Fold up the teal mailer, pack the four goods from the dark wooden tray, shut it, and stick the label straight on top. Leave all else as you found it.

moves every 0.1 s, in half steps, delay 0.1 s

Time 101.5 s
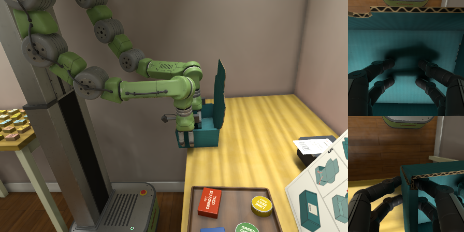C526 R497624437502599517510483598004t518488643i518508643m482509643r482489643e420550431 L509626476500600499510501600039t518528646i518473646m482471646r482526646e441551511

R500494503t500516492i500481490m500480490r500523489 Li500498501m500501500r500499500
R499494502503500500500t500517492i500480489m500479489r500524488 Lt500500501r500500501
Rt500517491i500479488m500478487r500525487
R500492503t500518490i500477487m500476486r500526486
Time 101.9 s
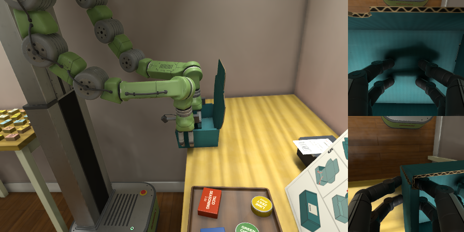C526 R497624437502598518510482598004t518488644i518508643m482509643r482489643e419550431 L508626476500600499510501600039t519528646i518472646m482471646r482525646e441551511

Lr500501501
Lt500501501m500502501r500502501
hold
Lr500503501
R502494501t500515492i500481490m500479489r500522489 Li500497502r500503501
R502500501503498500500t500512494i500486493m500484492r500517492 Lr500504501
R500504500506498500500t500509496i500490496m500488495r500513495
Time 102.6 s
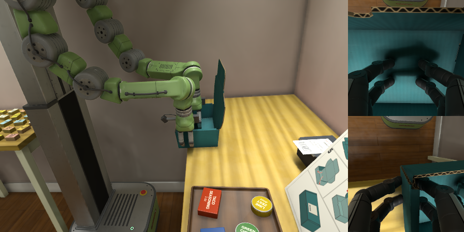C526 R497624437502598518510482598004t518489644i518508643m482509643r482489643e419550431 L508626475500600500510500600039t519528647i518473646m482472647r482526646e441551511

R500506500t500507497i500492497m500490496r500511496 Li500496501r500504501
Rt500506497i500494497m500492496r500508497 Lr500504501
Rt500505498i500494498m500493497r500507498 Lm500501500r500505501
Rt500504498i500495498m500493497r500506498 Li500495501
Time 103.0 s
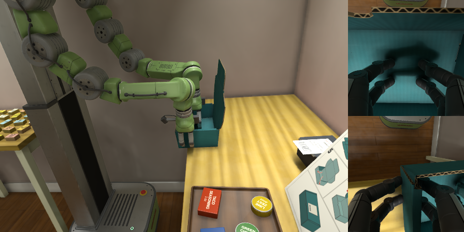C526 R497624437502598520509479597005t518489644i518510644m482510644r482489643e420550430 L508626475501600500510500600039t519528647i518473647m482472647r482527647e441550511

Rt500503499i500495499m500494498r500505499 L492516506t500503500i500493501m500499500r500508501
Ri500496499r500504499 L494498500t500510500i500486501m500492500r500514500
Rt500503499m500495498 L499476489497500500500t500517499i500478500m500484500r500522500
L513452469488498498500t500518499i500472498m500479499r500525498
Rr500504499 L520440451483496499500t500512500i500487499m500485500r500512500
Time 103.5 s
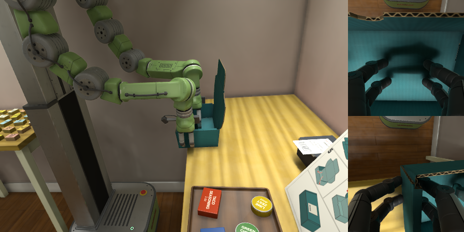C526 R497624437502598520509479597006t518488644i518510644m482511644r482489644e420550430 L509623473500600498510502600066t518540647i518458647m482462647r482542647e441551511

Rt500503499i500497499 L525436440481496497500i500497500m500493500r500503500
Rr500503499 L521438434481498497500t500501500i500504500r500497500
L516448435484500500500i500504500r500497500
L510462438489500501500
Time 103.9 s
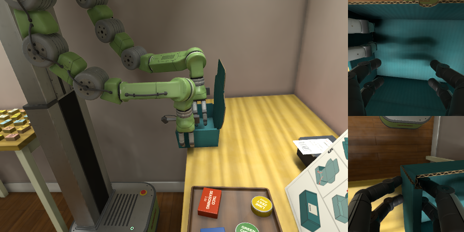C526 R497624437502598520509479597006t518488644i518510644m482511644r482489643e419550430 L513610460502599485508515599082t518548647i518450647m482452647r482549646e444547508

L504484443
L499504455
L495516478
L496524499
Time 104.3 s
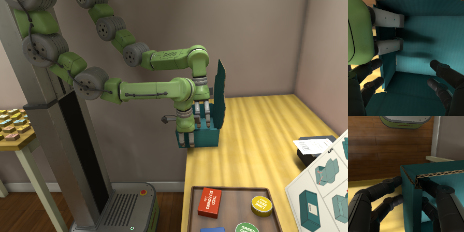C526 R497624437502598520509479597006t518488644i518510644m482511644r482489643e419550430 L514607448501598482507518598080t518548646i518452646m482452647r482548646e448543502

Rr501503500 L495526509
Rm501495498r501503500 L493530512
Ri501497499m501495498r501503500 L490540515m500501500
Ri501497499m501495498r501503499 L489546517
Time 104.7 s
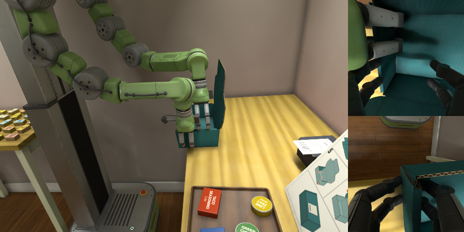C526 R497624437503598520509480597006t518488644i518510644m482511644r482489644e420550430 L514610449502598479508521597084t518548646i518448645m482449646r482548646e448544503

Ri501497499m501495498 L487544515i500506502m500505500
Ri501497499m501495498r501503499 Li500509503m500508501
Ri501497499m501495498r501503500 L487538510512500502500i500512504m500510502
Ri501497499m501495498r501503500 Li500514504m500512502
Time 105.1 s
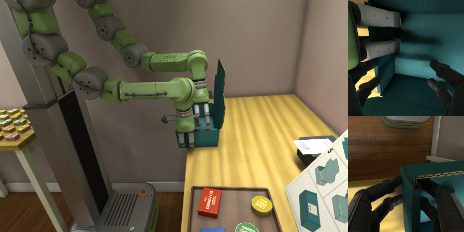C526 R497624437502598520509480597006t518488644i518510644m482511644r482489643e420550430 L514611450502597475508524597088t518548646i518444644m482445645r482548646e448545504

Ri501497499m501495498r501503500 L486536507i500515504m500514502
L489528504i500517504m500515502
Ri501497499m501495498r501503500 L492516501i500518504m500515502
Ri501497499m501495498r501503500 L494506498i500517504m500515501
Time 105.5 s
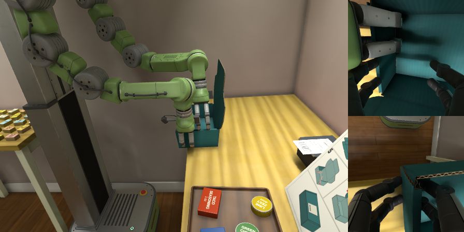C526 R497624437502598520509480597006t518488644i518510644m482511644r482489644e420550430 L514611449502597475507525597085t518548646i518447646m482448646r482548646e448545504

Ri501497499m501495498r501503500 L497496497i500516503m500514501
Ri501496499m501494498r501502500 L498490499
Rt500502499i501496499m501494498r501502500 L499484502
Ri501495498m501494497r501502500 L499486504m500503499
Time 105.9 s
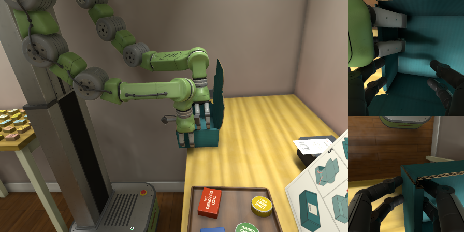C526 R497624437502598521509479597006t518489644i518511644m482511644r482490644e419550430 L514608448501598480507520598073t518548646i518459649m482461648r482548646e448543502

Ri501496498m501494497r501502500 Li500502499m500494499
Ri501496498m501494497r501502500 Li500492498m500491499
Ri501496499m501494498r501502500 Li500489498m500491500
Ri501496499m501495498r501502500
